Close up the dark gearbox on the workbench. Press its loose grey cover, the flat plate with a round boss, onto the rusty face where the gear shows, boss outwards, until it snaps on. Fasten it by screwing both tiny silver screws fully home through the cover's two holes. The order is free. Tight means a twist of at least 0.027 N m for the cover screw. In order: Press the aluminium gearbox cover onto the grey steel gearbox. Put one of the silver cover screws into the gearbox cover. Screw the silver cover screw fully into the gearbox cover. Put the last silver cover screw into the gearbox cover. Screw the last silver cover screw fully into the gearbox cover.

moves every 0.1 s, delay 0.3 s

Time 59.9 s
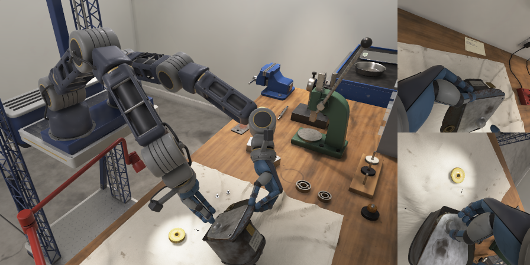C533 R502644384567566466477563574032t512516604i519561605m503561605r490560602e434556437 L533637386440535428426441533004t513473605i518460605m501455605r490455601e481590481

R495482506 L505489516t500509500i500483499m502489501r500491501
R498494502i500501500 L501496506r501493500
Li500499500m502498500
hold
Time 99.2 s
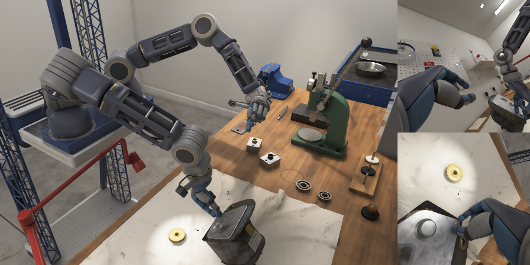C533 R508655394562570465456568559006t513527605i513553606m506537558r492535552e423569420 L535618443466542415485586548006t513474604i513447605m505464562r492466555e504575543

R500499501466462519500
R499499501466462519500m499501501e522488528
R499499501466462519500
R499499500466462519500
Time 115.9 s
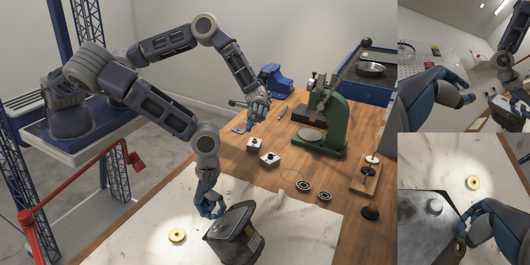C533 R511657393561570463437571531000t514530590i515547592m505538553r492535548e431569425 L535618443466542415485586548006t513474604i513447605m505464562r492466555e504575543

R498498500510512493500t499500500i500499500r500500501
Rt500497500i500502500r500499501
R499499501500500500500t500495501i500503499r500499500
hold
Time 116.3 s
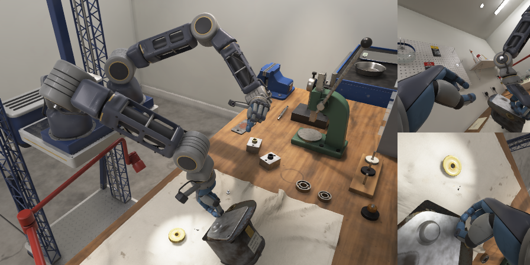C533 R511657393561570463468565569000t514531589i515549592m505538553r492536547e421575416 L535618443466542415485586548006t513474604i513447605m505464562r492466555e504575543

Rt500498500i500501499
R499499501
hold
R498499501493492505500
R498500501481478512500
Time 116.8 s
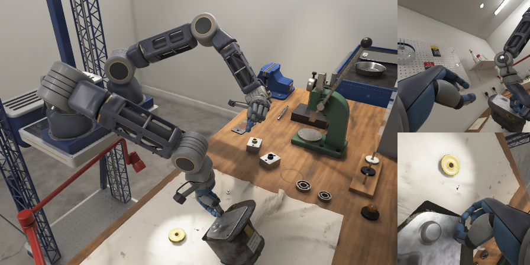C533 R511657393561570463468565569006t514527590i515552592m505538553r492535547e421575416 L534618443466542415485586548006t513474604i513447605m505464562r492466555e504575543

R499500502473468517500m500499502r500500502
R499500501470466519500i500501500m500499505r500499504
R499499501469465518500t500499500r500499505
R498499501470465518500m500500505r500499505
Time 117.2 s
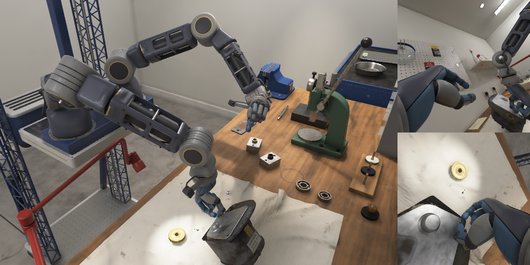C533 R511657394561570463442571539006t514527590i515552592m505538553r492535548e428571421 L535618443466542415485586548006t513474604i513447605m505464562r492466555e504575543

R498499500470466519500m500500505r500500504
R499499500469466519500r500500503
R499499500469465518500m500500503
R499500500470465518500
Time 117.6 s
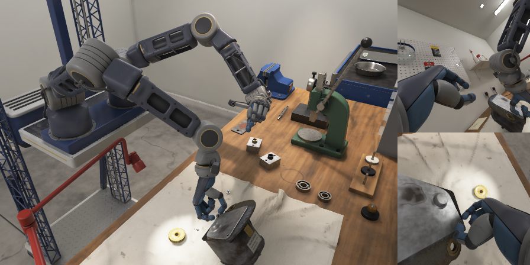C533 R510657393561570463421553471006t514526590i515553592m505537559r492533553e437565433 L535618443466542415485586548006t513474604i513447605m505464562r492466555e504575543

R499499500470466518500e512500515
R499499500469466518500
R499499500469465518500
R500499500470465519500
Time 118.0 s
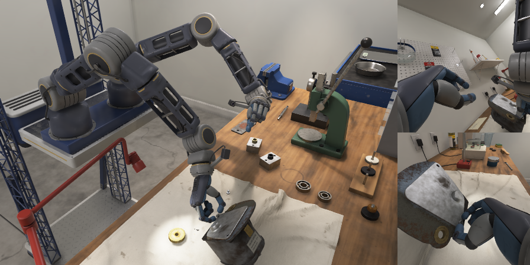C533 R510657393561570463443506418007t514526590i515553592m505537562r492533555e444563442 L535618443466541415485586548006t513474604i513447605m505464562r492466555e504575543

R500499500470465518500
R500499500470465518500
R500499501477473514500
R500499501489486506500
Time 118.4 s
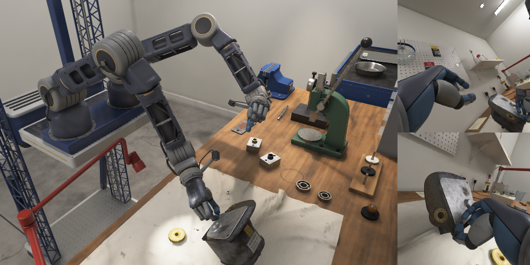C533 R510657393560570462496455411007t514526590i515553592m505537562r492533555e447565445 L535618443466541415485586548006t513474604i513447605m505464562r492466555e504575543

hold
R499499500500500500500
Rt500504500i500495500
R500499500
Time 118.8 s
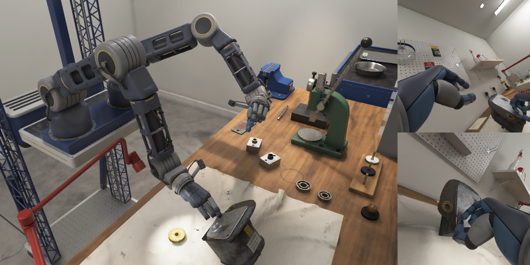C533 R510657393561570463525439425007t514526590i515553592m505537562r492533555e448566444 L535618443466542415485586548006t513474604i513447605m505464562r492466555e504575543

Ri500495500
Rt501498501i501495500
Rt501498500i500499499
Rt501501499i501497498
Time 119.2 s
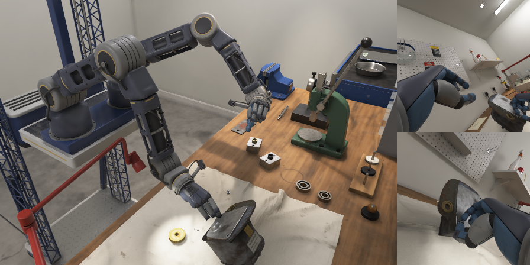C533 R510657393561570463524439424002t514528590i515548592m505537562r492533555e448567444 L535618443466542415485586548006t513474604i513447605m505464562r492466555e504575543

Rt501506497i501495497m500500497r500500498
Rt501508496i502493496
R499499501507508496500t501507497i501494496r500500497e498500497
R499499501519522488500t501507497i501493496m500500497
R499499501527532483500t501507498r500500498
R499499501530535481500m500500497r500500498
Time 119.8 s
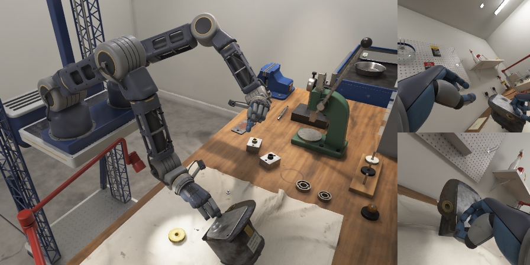C533 R510658393561570463519442421000t515529589i517547591m505537559r492534553e447566443 L535618443466542415485586548006t513474604i513447605m505464562r492466555e504575543

R499499501530535481500m500500497r500500498
R500498501530535482500
R500498501530535482500i501492496m500500498r500500498
R499498500530535481500e488502483
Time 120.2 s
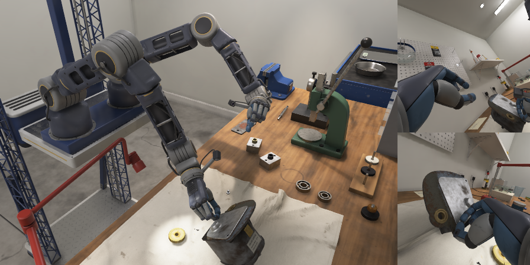C533 R510658393561570463464483408000t515529590i516547591m506537556r492534551e446564444 L535618443466541415485586548006t513474604i513447605m505464562r492466555e504575543

R499498500531536481500m500501498r500501498
R499498500531536481500
R500498500530535482500
R499498500530534482500
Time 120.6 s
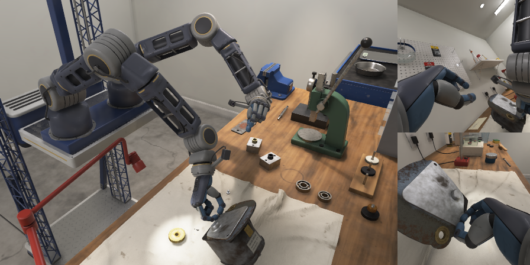C533 R511658393561570463425535444000t514529590i515547592m506537554r492534549e441564438 L535618443466541415485586548006t513474604i513447605m505464562r492466555e504575543

R499498499530535481500r500501499
R499498499531535481500
R499497499531535481500
R499497499530535482500
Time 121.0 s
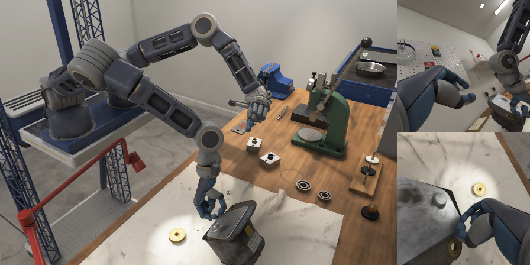C533 R511657394561570462428568510000t514530590i515547592m506538553r492535548e433568427 L535618443466542415485586548006t513474604i513447605m505464562r492466555e504575543

R499497499523527486500e476517477
R498498499511513493500
R498499499503503498500
R499499500
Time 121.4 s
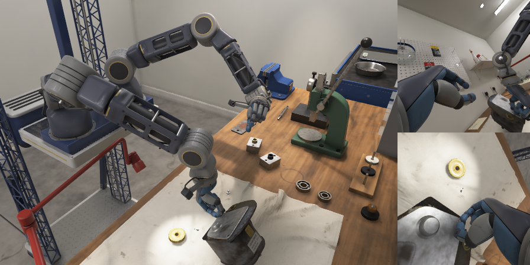C533 R511657394561570463465566567000t515530590i515547592m506538553r492535547e423574416 L535618443466542415485586548006t513474604i513447605m505464562r492466555e504575543

hold
R499499500500500500500
hold
hold
hold
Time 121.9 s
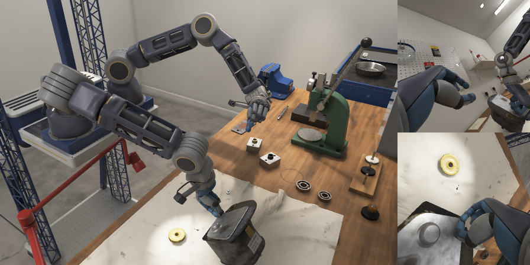C533 R511657394561570463469564570000t515530590i515547592m506538553r492535547e421575415 L534618443466542415485586548006t513474604i513447605m505464562r492466555e504575543

Rt501503499i501495497
R498499500t500501500i500499500
Rt500498500i500502500
Rt500495500i500503500
Ri500503499
Rt500498500
hold
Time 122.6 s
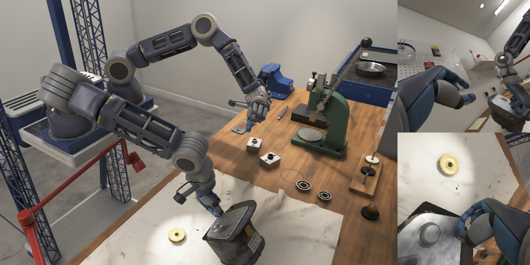C533 R511657394561570463469564570002t515530590i515550593m506538553r492535547e421575415 L535618443466542415485586548006t513474604i513447605m505464562r492466555e504575543

hold
R498499501495494503500
R498499501483480510500
R498500501473469517500i500501500m500499504r500499503
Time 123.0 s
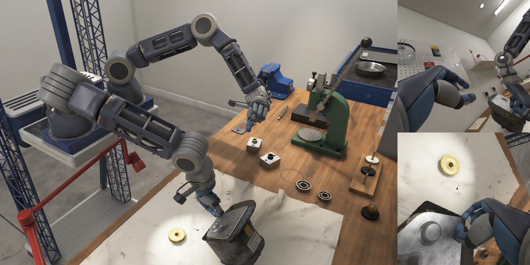C533 R511657393561570463469564570006t515527590i515552592m506538553r492535547e421575415 L535618443466542415485586548006t513474604i513447605m505464562r492466555e504575543

R499499501470466519500t500499501m500498506r500498505
R498499500470466519500m500499507r500499507
R498499500469465518500m500500505
R499499500469465518500m500501504
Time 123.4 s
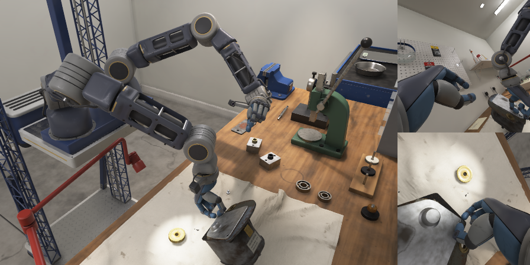C533 R511657393561570463434571526005t515527590i515553592m506537556r492534549e430570423 L535618443466542415485586548006t513474604i513447605m505464562r492466555e504575543

R498499500470466519500r500500502
R498499500470466519500
R499499500470465518500
R500499500470465518500
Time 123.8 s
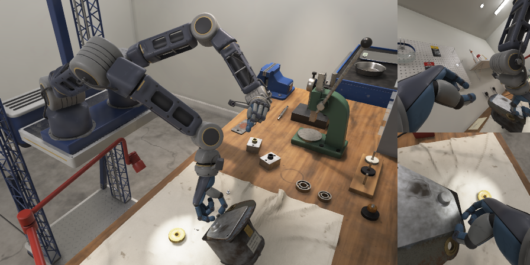C533 R510657393561570463422545458007t515526591i515553592m506537561r492534554e439565434 L535618443466541415485586548006t513474604i513447605m505464562r492466555e504575543

R499499500469466518500e511502512
R499499500469465518500
R500499500470465518500
R501499500470465518500
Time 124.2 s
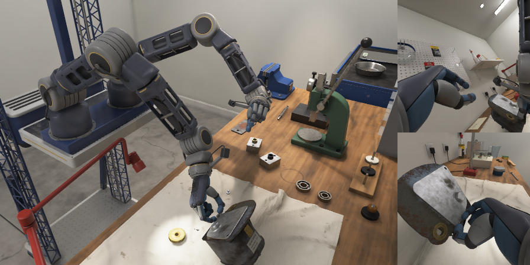C533 R510657393560571463452495413007t515526591i515553592m506537562r492534555e444563442 L535618443466541415485586548006t513474604i513447605m505464562r492466555e504575543

R500499500470465518500
R500499500475470515500
R500499501486484508500
R500499501496495502500
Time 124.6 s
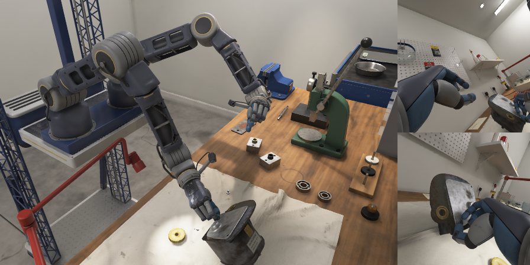C533 R510657393560570463509448415007t515526591i515553592m506537562r492534555e447565444 L535618443466542415485586548006t513474604i513447605m505464562r492466555e504575543

hold
Rt500505500i500494500
hold
hold
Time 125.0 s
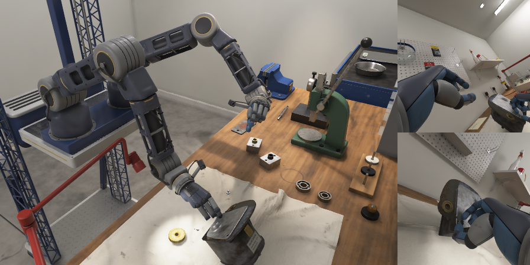C533 R511657393561570463525439425007t515526591i515553592m506537562r492534555e447566443 L535618443466542415485586548006t513474604i513447605m505464562r492466555e504575543

Rt500498499i501494499
Rt500500498i500497498
Rt501504497i501495497m500500498r500500498
R499500500t501507497m500500497
Rt501503499i501498499r500500497
R499499500504506497500t501503499i501497498m500500497
